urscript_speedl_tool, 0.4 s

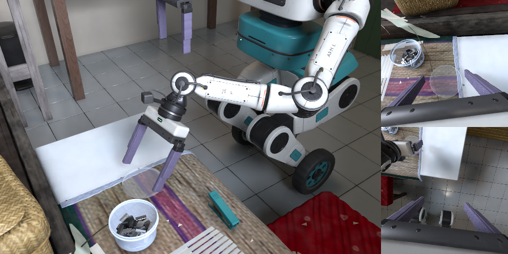R -50 395 990, 0 100 0, -55 0 84, 128. L -127 621 653, -43 82 -38, -66 0 75, 128. Camera 662, 0 59 81, 100 0 0

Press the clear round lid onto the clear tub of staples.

speedl(in_tool([0.000, 0.000, 0.000, 0.00, 0.00, 0.00]), a=5) # right
rq_move(0) # right
speedl(in_tool([-0.029, 0.000, 0.042, 0.01, 0.02, 0.01]), a=5) # left
rq_move(1) # left
